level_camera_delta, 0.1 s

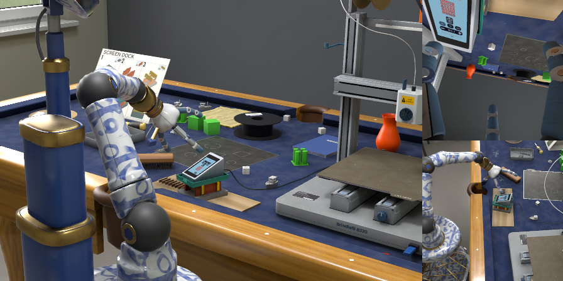R -64 629 2033, 61 68 41, -42 -17 89, 142, tips 0 -82 147, 71 41 147, -71 41 147. Base. Camera 794, 0 30 95, 100 -1 0

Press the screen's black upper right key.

R484468489504505502500t500500500i500500500m500500500 B500500500
